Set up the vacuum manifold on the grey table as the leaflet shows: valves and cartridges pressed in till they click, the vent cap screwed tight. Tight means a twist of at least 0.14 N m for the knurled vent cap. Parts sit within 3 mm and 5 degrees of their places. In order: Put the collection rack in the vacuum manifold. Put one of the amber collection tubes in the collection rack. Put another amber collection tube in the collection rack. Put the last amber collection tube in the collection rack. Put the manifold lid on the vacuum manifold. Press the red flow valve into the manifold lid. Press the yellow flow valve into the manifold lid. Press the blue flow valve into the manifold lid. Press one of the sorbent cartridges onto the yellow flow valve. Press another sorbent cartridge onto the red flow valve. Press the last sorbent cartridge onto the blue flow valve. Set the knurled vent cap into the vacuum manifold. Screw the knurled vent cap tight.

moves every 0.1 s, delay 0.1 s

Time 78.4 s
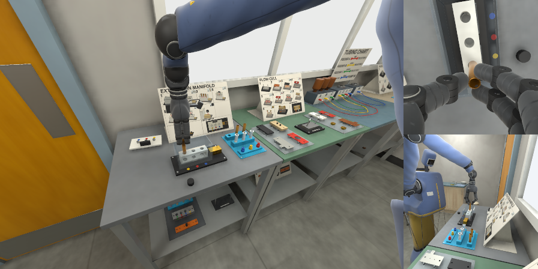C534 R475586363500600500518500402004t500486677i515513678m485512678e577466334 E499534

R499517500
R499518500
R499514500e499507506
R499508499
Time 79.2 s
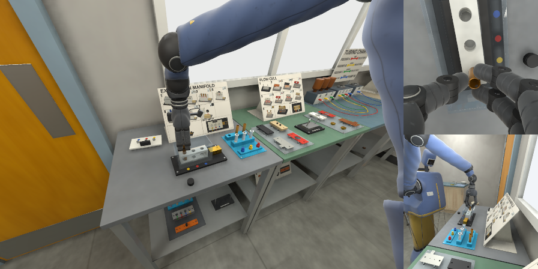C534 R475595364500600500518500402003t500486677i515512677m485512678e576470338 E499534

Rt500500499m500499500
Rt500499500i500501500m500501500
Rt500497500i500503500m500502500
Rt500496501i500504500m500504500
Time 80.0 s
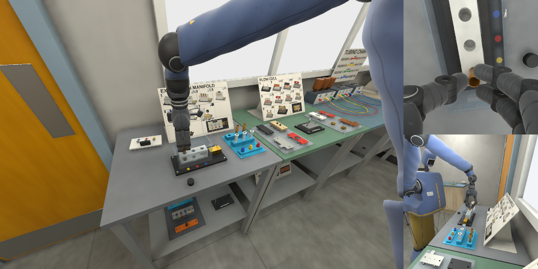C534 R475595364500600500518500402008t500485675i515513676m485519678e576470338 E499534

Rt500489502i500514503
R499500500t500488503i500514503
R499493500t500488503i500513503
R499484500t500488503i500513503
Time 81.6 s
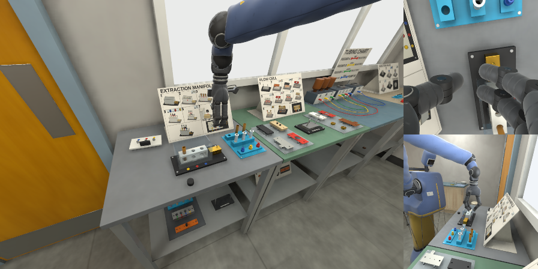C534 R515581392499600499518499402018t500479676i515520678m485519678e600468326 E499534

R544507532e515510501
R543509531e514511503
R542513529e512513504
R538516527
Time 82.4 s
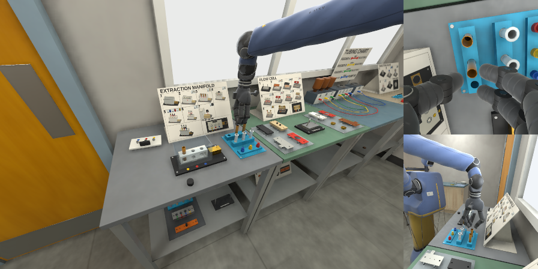C534 R545592414500600500518500402018t500479676i515520678m485519678e612479329 E499534

hold
hold
hold
hold
R499503499m500501500
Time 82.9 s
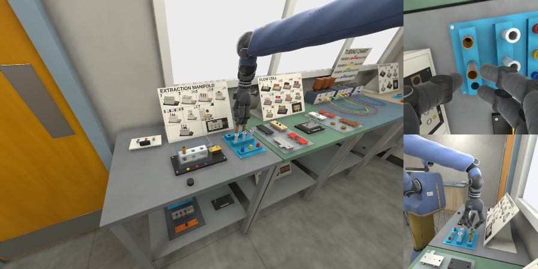C534 R545592414500600500518500402018t500479676i515520678m485519678e613480329 E499534

R498507499
R498511499
R499511499
R499510499
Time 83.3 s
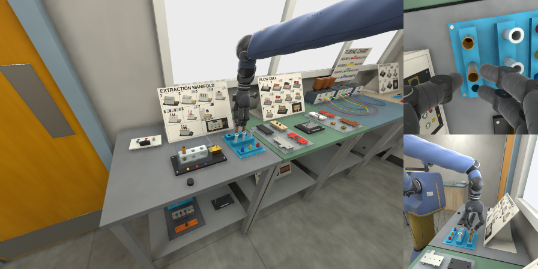C534 R544595414500600500518500402018t500479676i515520678m485520678e613482331 E499534

R499508499
hold
R499500498
hold
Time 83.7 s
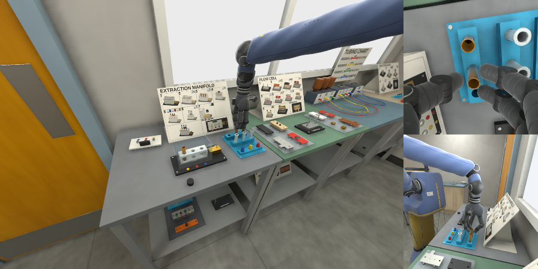C534 R545599414500600500518500402018t500479676i515520678m485520678e614484332 E499534

hold
Rt500504500i500496500m500496500
Rm500495500
Rt500505500i500495500m500495500
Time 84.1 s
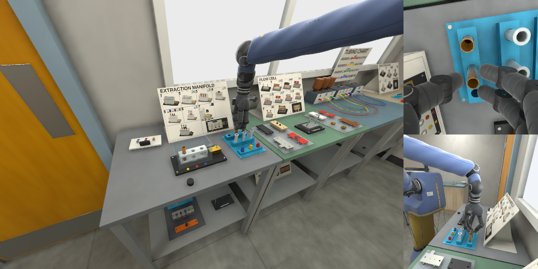C534 R545599414500600500518500402017t500480676i515519678m485520678e614484332 E499534

Rt500501500i500499500m500499500
Rt500503499i500498499m500498499
Rt500502500i500498500m500497500
Rt500502499m500498499
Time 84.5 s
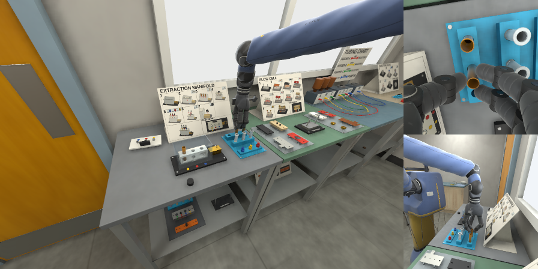C534 R545599414500600500518500402009t500484676i515515678m485516678e614484332 E499534

Rt500504499i500497499m500497499
R499497499t500507497i500495498m500494498
R499490499i500495498
R499482499t500505498
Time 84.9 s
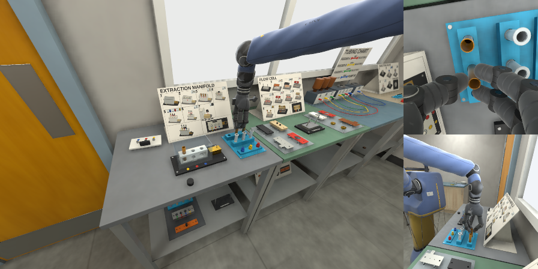C534 R545599414500600500518500402003t500487675i515513677m485513677e614484332 E499534

R498472498e496487493
R494464496e493483491
R483461487e491482491
R472464478i500498500e490483492
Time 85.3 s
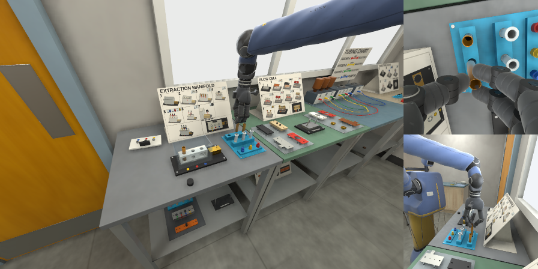C534 R544589413500600500518500402001t500488675i515511677m485512677e612478328 E499534

R464470472e488485494
R459476469499501500500e487487496
R458481467e486489497
R457483467e486490498
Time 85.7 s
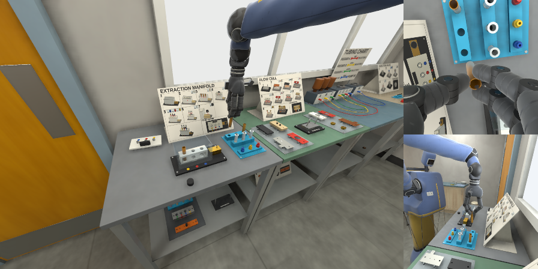C534 R530576403500600500517500402001t500488675i515511677m485512677e608471325 E499534

R456486466t500504499i500499499e485492500
R456489465t500503499e485493502
R456491465e483494503
R455493465t500503499i500499500e482495504
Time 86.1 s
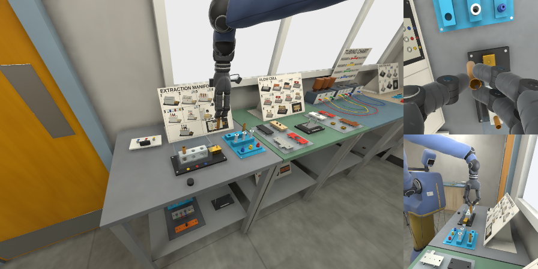C534 R512570388500600500517500401001t500488675i515511677m485512677e601465324 E499534

R455496465e480497506
R456499466e479498508
R460505470m500496499
R467512474t500502499i500499500
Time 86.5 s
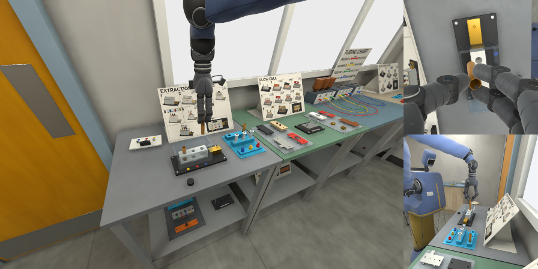C534 R493569374500600500517500401002t500488675i515511677m485512677e591462325 E499534

R480521484
R493526494t500502500m500497499
R499525499t500502500i500501500
R500519500t500501500m500498499e501510508
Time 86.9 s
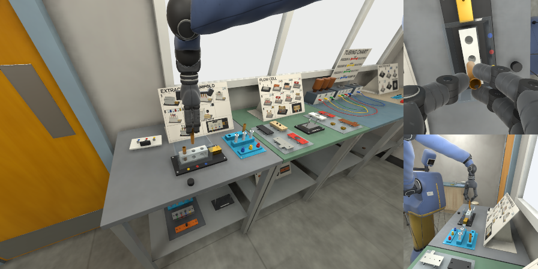C534 R484577367500600500517500402002t500487676i515511677m485512678e587466331 E499534

R499510499e501505504
Rm500499500
Rt500500499
Rt500499500m500499500
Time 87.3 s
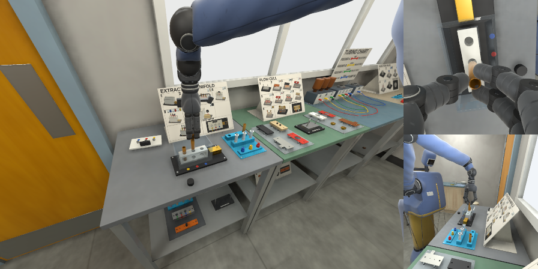C534 R484583367500600499517500401003t500487676i515512677m485513678e586468333 E499534

Rm500500499
R499501499t500501500m500499499
R499503499t500502500i500499500
R499505499m500498500
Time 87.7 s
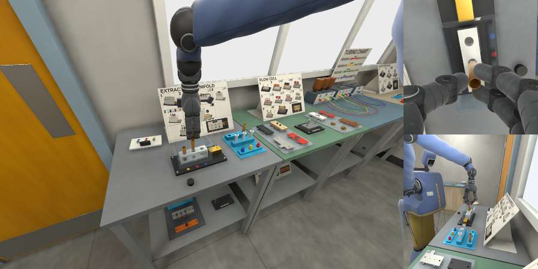C534 R484583367500600499517500401004t500486676i515512677m485513677e587469333 E499534

R499506500
R499505499t500502499
R499504499
hold
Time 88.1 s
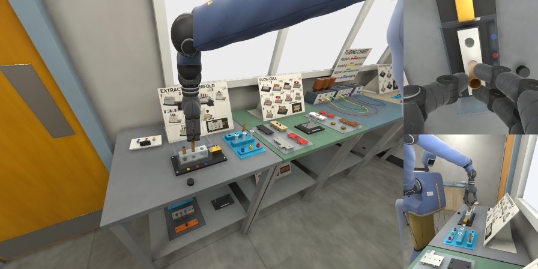C534 R484586367500600499517500401003t500487676i515512678m485513678e586470334 E499534

Rt500501500
Rm500499500
hold
R499500499t500501500i500500501
